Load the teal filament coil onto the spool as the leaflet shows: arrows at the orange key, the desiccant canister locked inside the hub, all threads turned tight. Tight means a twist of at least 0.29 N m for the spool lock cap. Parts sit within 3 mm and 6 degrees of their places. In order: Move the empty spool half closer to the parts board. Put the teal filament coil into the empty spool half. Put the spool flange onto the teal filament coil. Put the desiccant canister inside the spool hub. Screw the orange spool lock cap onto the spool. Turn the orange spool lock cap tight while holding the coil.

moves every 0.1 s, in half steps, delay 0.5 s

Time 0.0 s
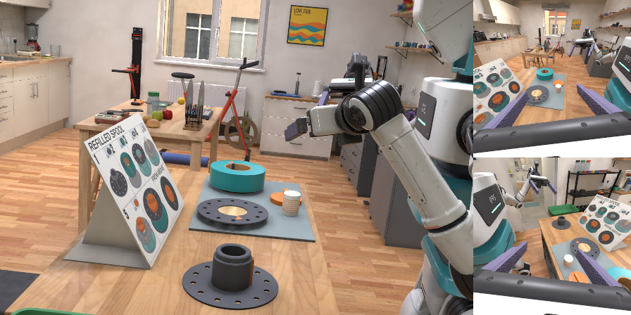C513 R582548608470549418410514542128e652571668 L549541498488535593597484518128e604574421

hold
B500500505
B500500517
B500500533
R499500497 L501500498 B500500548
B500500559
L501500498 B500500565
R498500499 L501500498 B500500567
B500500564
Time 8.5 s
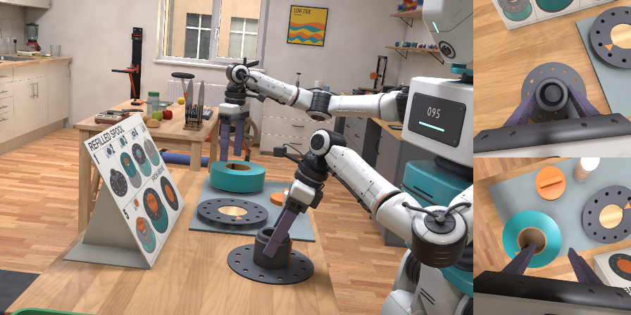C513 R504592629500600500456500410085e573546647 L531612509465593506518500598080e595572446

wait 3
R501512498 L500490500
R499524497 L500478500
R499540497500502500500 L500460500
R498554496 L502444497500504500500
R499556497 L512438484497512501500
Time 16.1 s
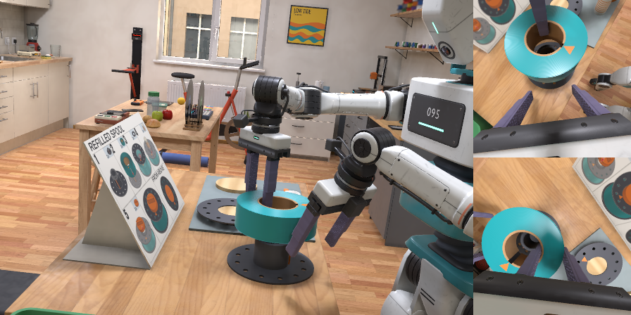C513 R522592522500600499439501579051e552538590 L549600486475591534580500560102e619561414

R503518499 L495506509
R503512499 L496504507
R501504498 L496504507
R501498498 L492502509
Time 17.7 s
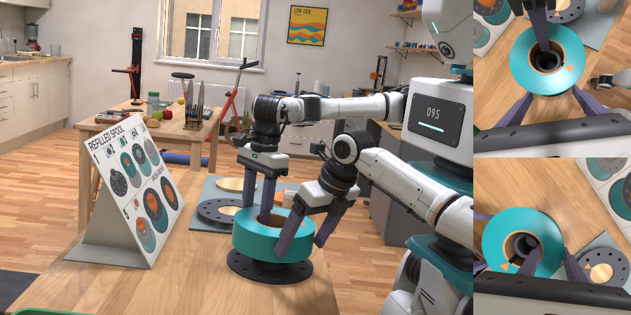C513 R522602522498600500438499579051e553543590 L544604492477592531581500559102e611563420

R519496479492500493504
R519496479494498494500
hold
R518500485 L491492516
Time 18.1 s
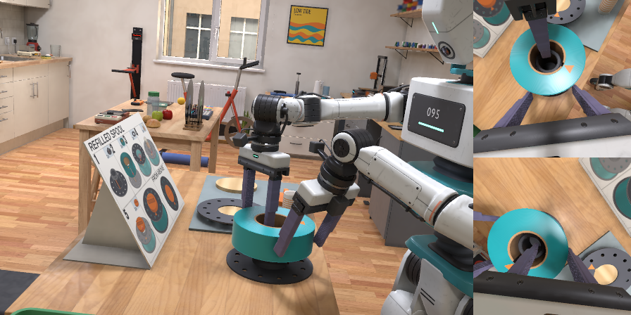C513 R523602520500600498439502579072e553543590 L544604492478592531581500559102e611562420

R518506485494500494500 L491498516
R516516484 L489506515
R516522484 L489514515
R516528484 L489518515
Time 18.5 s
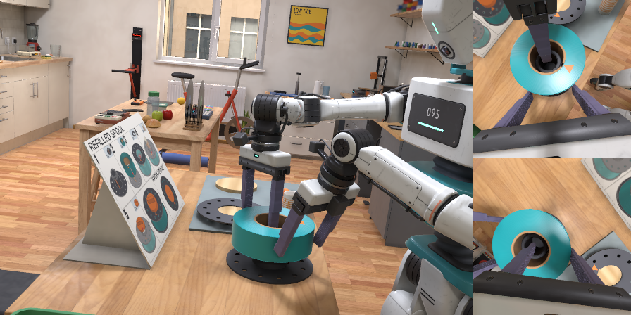C513 R524602518502600495439505579086e553544590 L544604492477592531581500559101e611562420

R516528484 L489520515
R518526485 L491518516
R518524485 L489514515
R515516486 L490506513
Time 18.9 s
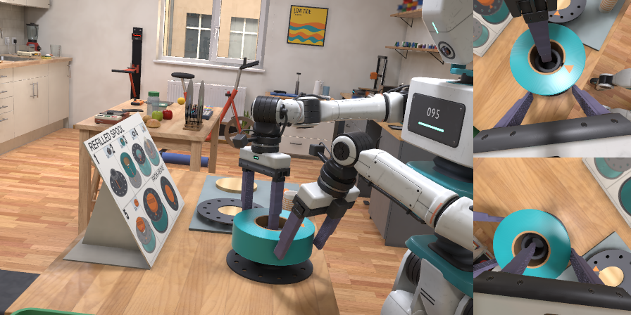C513 R524604518502600495439506579086e553545591 L544606492477592531581500559101e611563420

R513508489 L492500509506498506503
R509504493 L498498503
R504502500498500496500 L505496496507498504505
R500498504499500497500 L507496492505498503500
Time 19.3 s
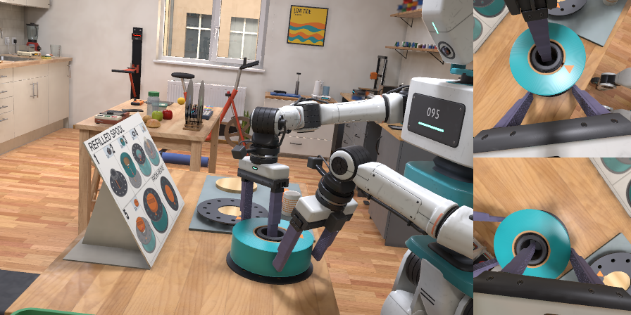C513 R524610518502600495439506579086e553548591 L544612492477592531581500559101e613566420

R497500510 L508500491
hold
R500502504 L501500498
hold
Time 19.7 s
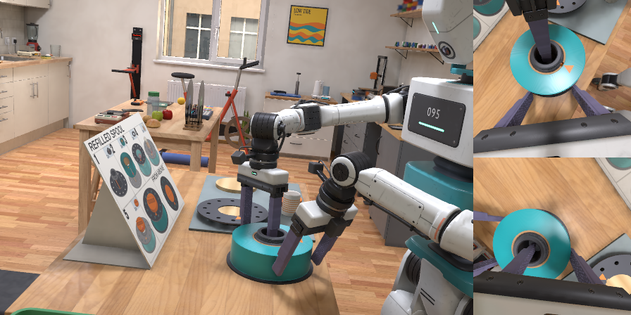C513 R524612519503600494439507579084e554549591 L544614492476592532581501559101e615567420

hold
R499502502
hold
hold
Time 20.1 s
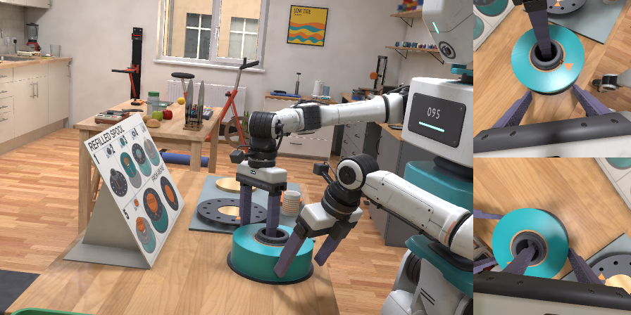C513 R524612519504600493439508579083e553549592 L546614491474591534580500560106e617567418

hold
hold
hold
R498500499
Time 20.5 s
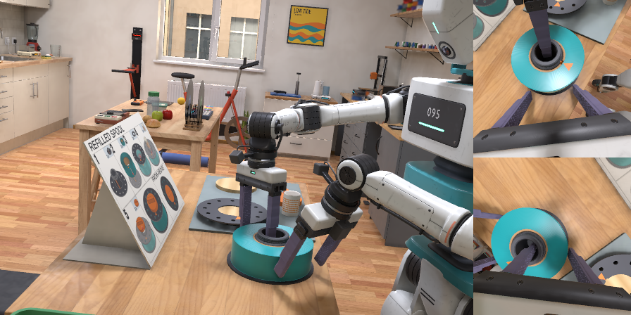C513 R524612520504600493439508579083e553549592 L546614490474591534580500560106e617567418

hold
R498500499
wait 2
R500490500 L500490500
R500478500 L500476500
R500460500 L500458500
R500444504499498502497 L502444497500500500497
R501440522496490514500 L510434487495500501500
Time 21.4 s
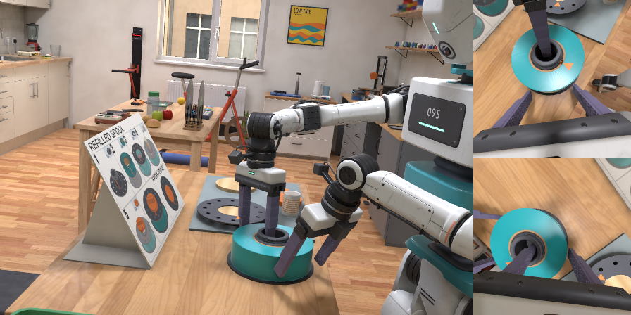C513 R523612520504600493439508579083e553549592 L546614490475591534580500560106e617567418

R502444543494482526500 L518436473491500504500
R504454572493470535500 L530444453497502505500
R504464595496458542494 L538460439504504505500
R505478610506450534500 L534476446512506503497
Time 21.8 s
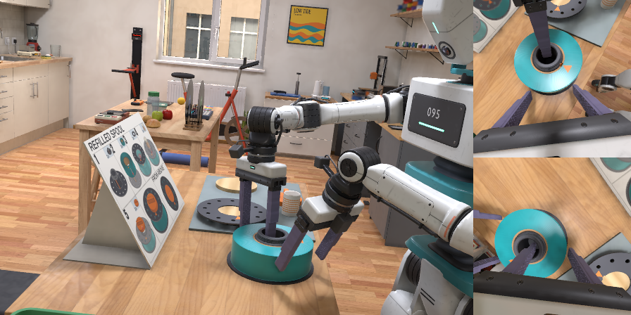C513 R523608520504600493439508579083e553547592 L546609490474591534580500560106e616565417

R505490621517448519500 L525486461518506501500
R504500623524446498500 L513494478513502501500
R505506619528446480500
R501508600524454468500
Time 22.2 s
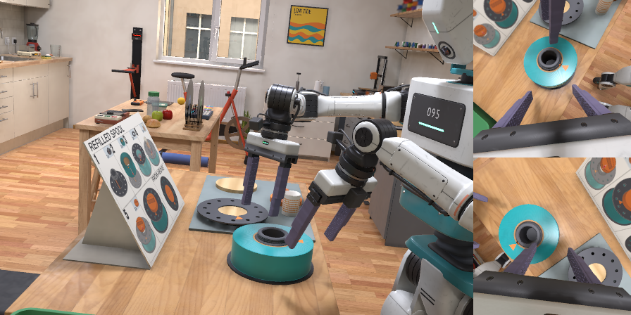C513 R524596529486598489428498569080e553542608 L550595484472591531580505560103e619558413

R501508577519464464500 L498500499
R501504545511478477500
R502502520506492490500
hold
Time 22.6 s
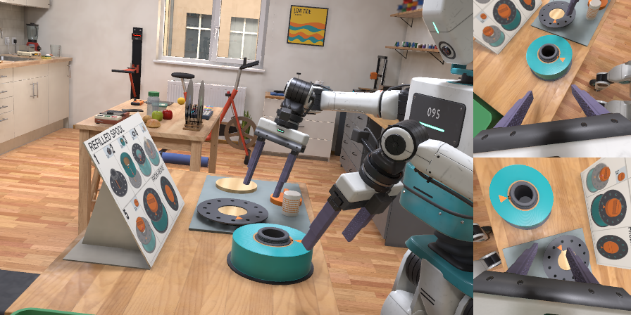C513 R525592555475596489408480535074e562540633 L555591475471587541582501557100e633555406

R500500500503500499500
hold
R500500500500500500500
hold
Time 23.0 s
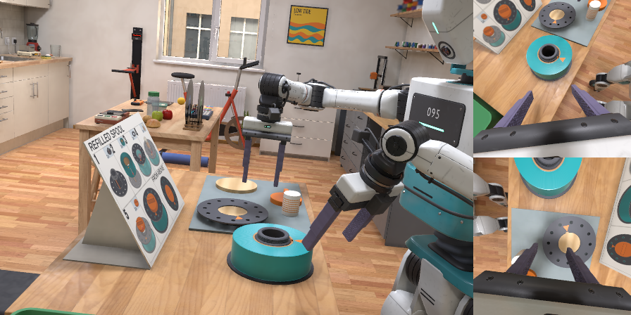C513 R526594572498600498400498507074e564538637 L555591475471587541582500557100e633555406

hold
hold
R500512500
R500526500
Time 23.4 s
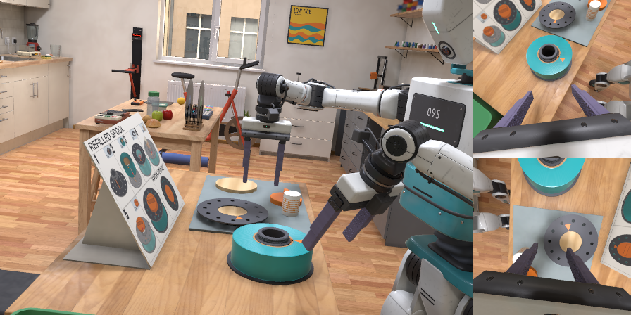C513 R526594573500600500400500506074e564538636 L555591475471587541582500557100e633555406

R499546497
R499562497
R499568497
R499564497500502500500
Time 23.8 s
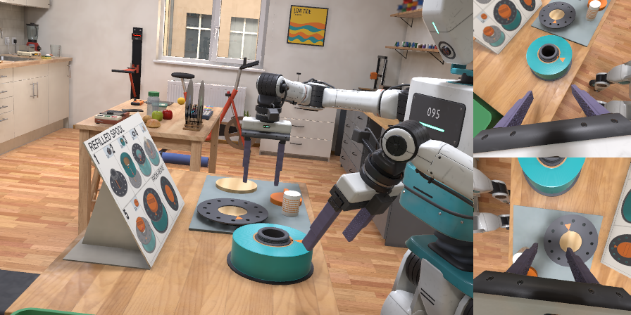C513 R526594573500600500400500506074e564538637 L555591475471587541582500557100e633555406

R501552498
R501538498
R500524500
R500514500
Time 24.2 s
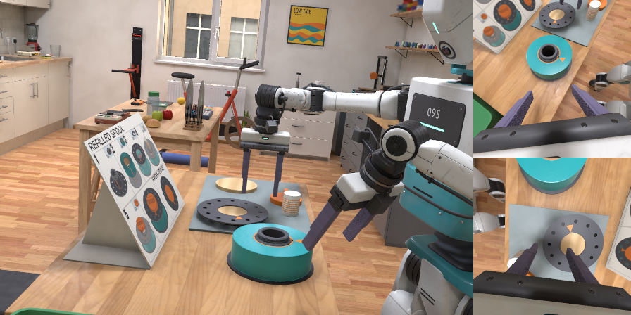C513 R526603572500600500400500506074e564542637 L555591475471587541582500557100e633555406

hold
L500502500
hold
R500506500501500498481
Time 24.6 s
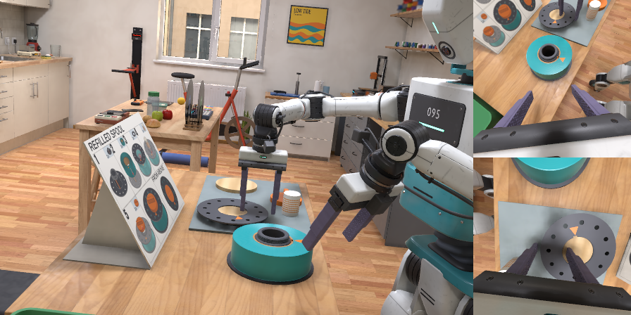C513 R526615572500600500400500507074e565547636 L555591475471587541582500557100e633555406

hold
hold
hold
hold
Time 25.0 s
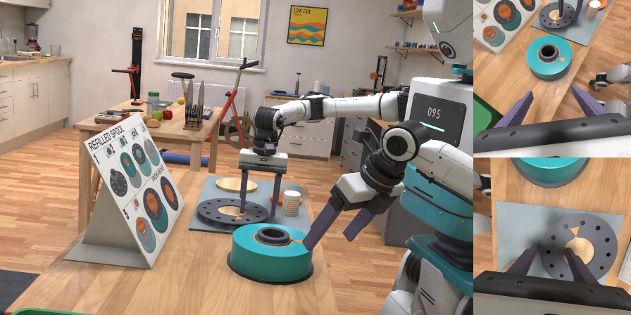C513 R526616572499600500400499507074e565547636 L555591475471587541582501557100e633555406

hold
R504504500499498497495
R504500500
R504490500
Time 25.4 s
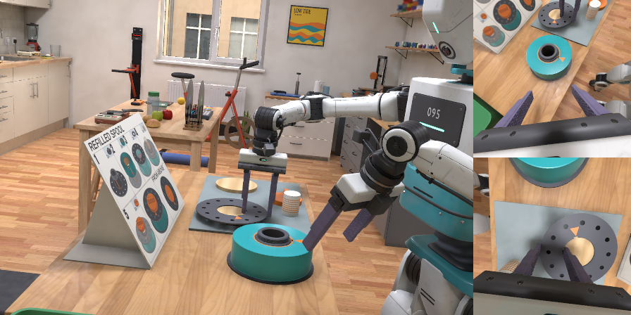C513 R525616572499600500400499507059e565547636 L555591475471587541582500557100e633555406

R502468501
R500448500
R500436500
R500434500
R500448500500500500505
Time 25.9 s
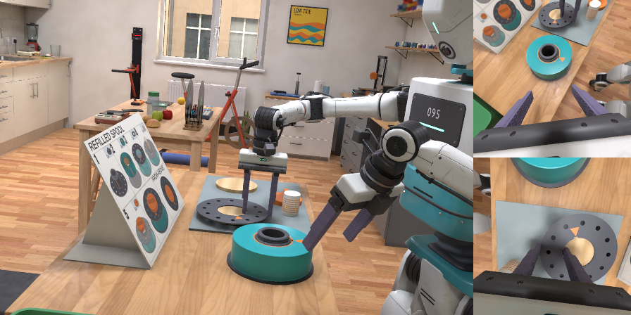C513 R526616572499600500400499506059e565547636 L555591475471587541582500557100e633555406

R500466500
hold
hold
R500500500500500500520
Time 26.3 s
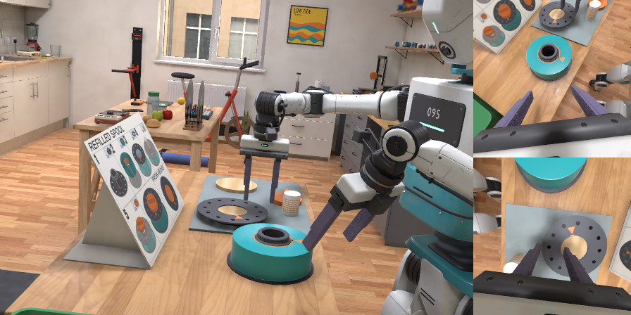C513 R526604572500600500400500506055e565543636 L555591475471587541582500557100e633555406

hold
hold
R500494500
R500486500
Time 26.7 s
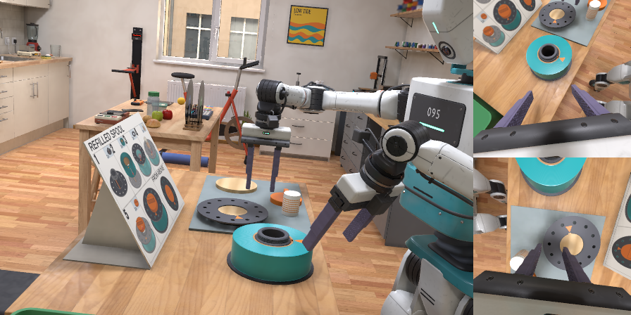C513 R526598572500600500400500506055e564540636 L555591475471587541582500557100e633555406

R500478500
R500472500
R500476500
R500484500
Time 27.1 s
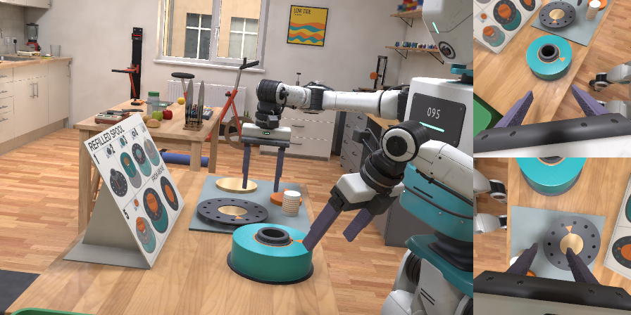C513 R526598572500600500400500506074e564540636 L555591475471587541582500557100e633555406

R500492500
hold
hold
hold
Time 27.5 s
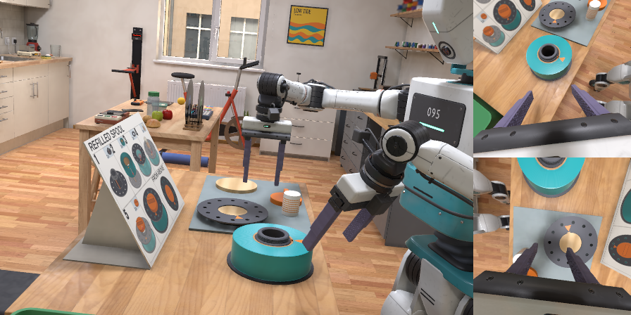C513 R526593572499600500400499506074e564539636 L555591475471587541582500557100e633555406

hold
R500512500
R500528500
R499548502500502500500
R499566502
R500574500500502500500
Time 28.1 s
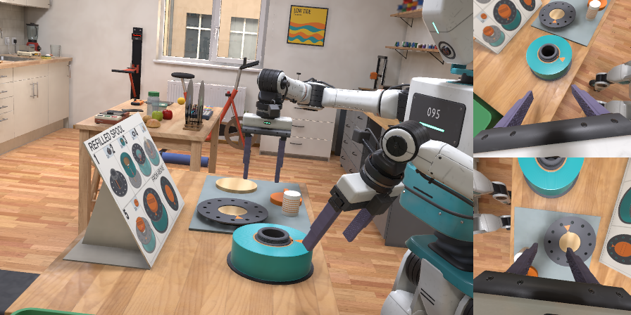C513 R526591572499600500400500506074e564538636 L555591475471587541582500557100e633555406

R500570500
R500558500
R500544500500500500500
R500528500
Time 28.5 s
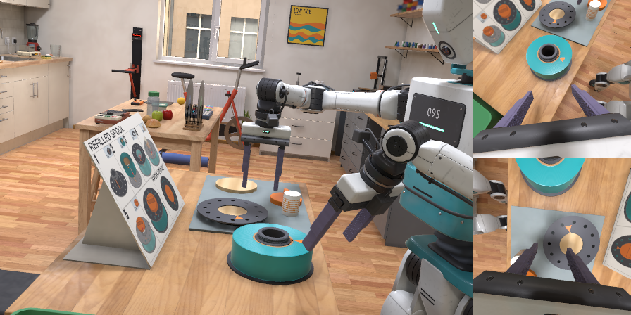C513 R526599572500600500400500507074e564540636 L555591475471587541582500557100e633555406

R500518500
R500508500
R500506500
hold
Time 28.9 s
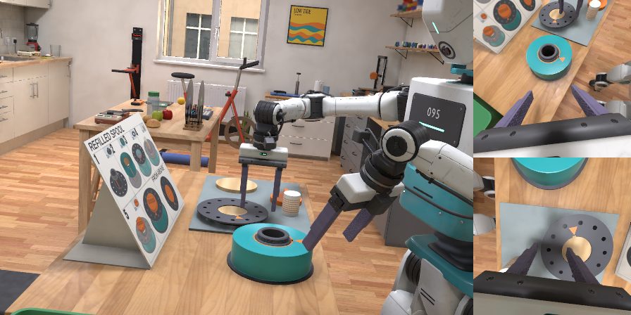C513 R526613572500600500400500508074e565546636 L555591475471587541582500557100e633555406

R500506500499500497481
hold
hold
hold
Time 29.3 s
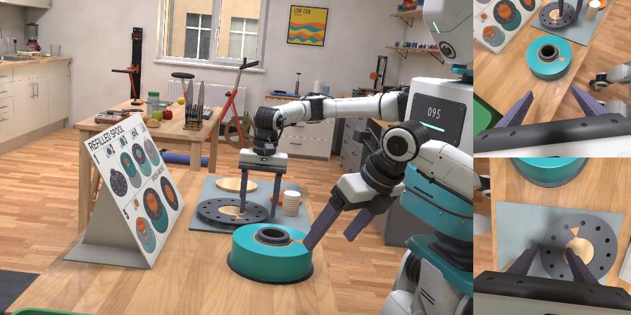C513 R526616572499600500400499508074e565548636 L555591475471587541582501557100e633555406

hold
R504506500501500498500
hold
R504500500499500497495
R504490500
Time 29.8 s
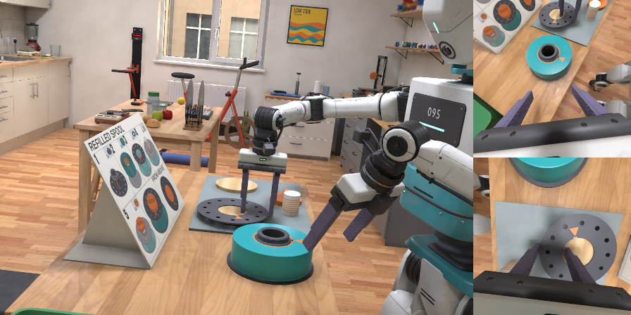C513 R525616572499600500400499508059e565548636 L555591475471587541582500557100e633555406

R502468501
R500448500
R500436500
R500432500
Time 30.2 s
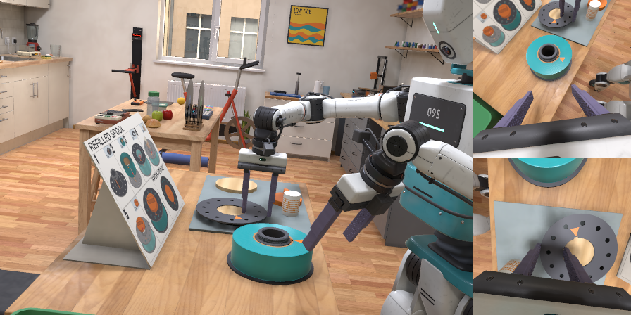C513 R525616572499600500400499508059e565548636 L555591475471587541582500557100e633555406

R500446500
R500466500
R500484500
hold
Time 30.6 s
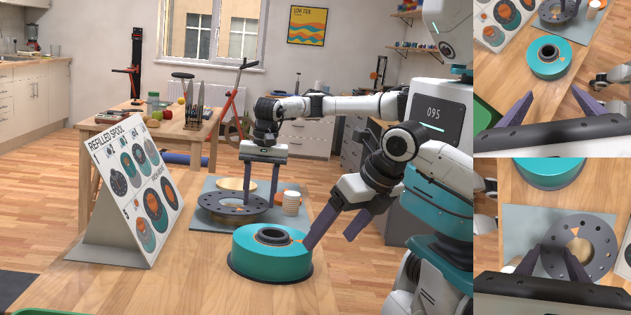C513 R526608572500600500400500508059e565545636 L555591475471587541582500557100e633555406

hold
R506498485500488500500
R517494468500474500500
R526488444502452501500
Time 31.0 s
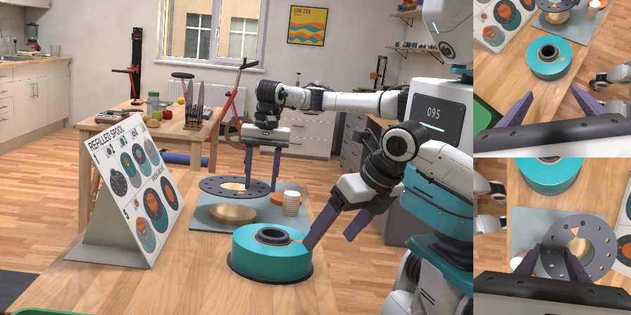C513 R526598572500600500400500508059e564541636 L555591475471587541582500557100e633555406

R535488421499432502500
R536492403499420502500
R534496395500416500500e467490418
R528506389500416500500
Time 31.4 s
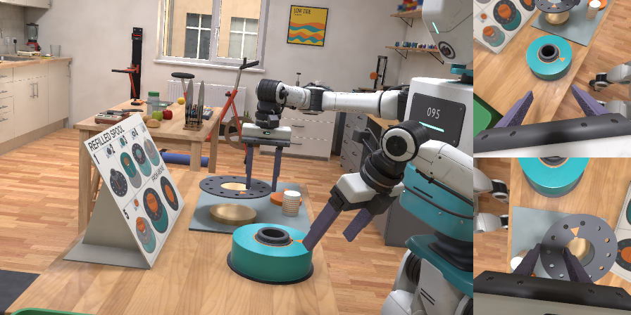C513 R527597570500600500400500501059e564541635 L555591475471587541582500557100e633555406

R520516391497418501500
R514520406497432501500
R509520426497448501500
R503512455499470502500
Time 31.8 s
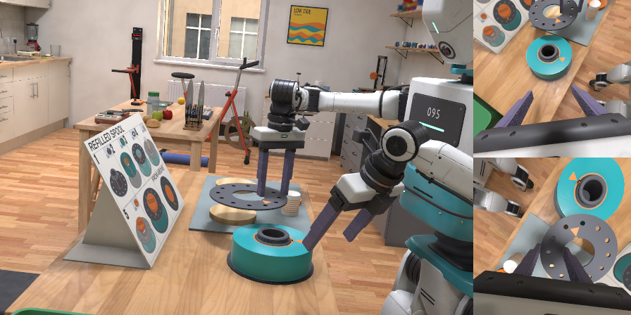C513 R534595552500600500413500450059e558541625 L555591475471587541582501557100e633555406

R499506481499488502500
R499502495497496501500
hold
R500498500
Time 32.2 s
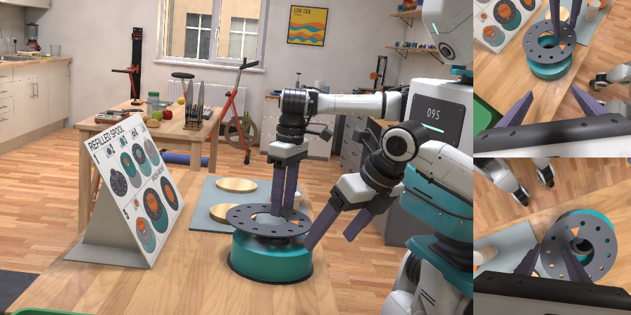C513 R538599529500600500454500411059e553540605 L555591475471587541582501557100e633555406

R500498500500500500500
hold
hold
R501502498
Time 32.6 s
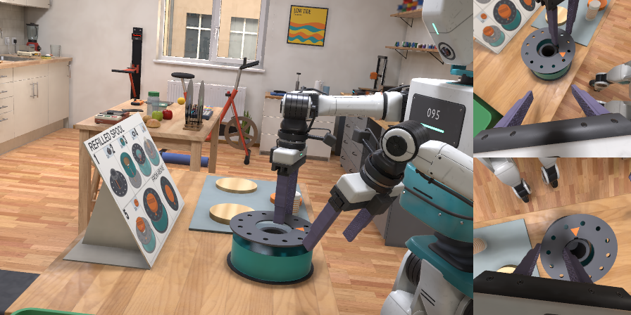C513 R538600525500600499463499407059e552541599 L555591475471587541582500557100e633555406

R501504498501500498500
R501504498504498498500
R501504498506498497500
R498504499511500497500
R498502499511500497500
R500502500511500497500
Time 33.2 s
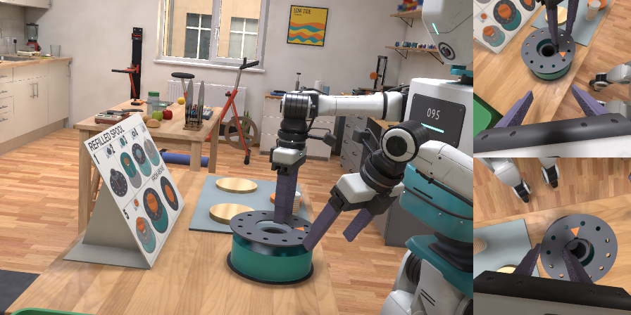C513 R538600525500600499463499407059e552541599 L555591475471587541582500557100e633555406

R500502500508500498500
R500500500505500499500
R500500500504500498510
R500502500503500499509
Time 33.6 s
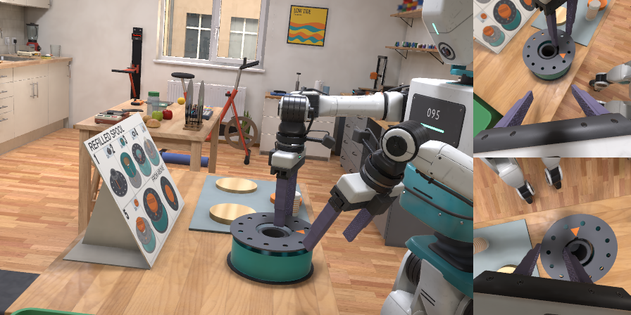C513 R538601525503600505464506407059e552541595 L555591475471587541582500557100e633555406

hold
hold
hold
R502502501501500498500
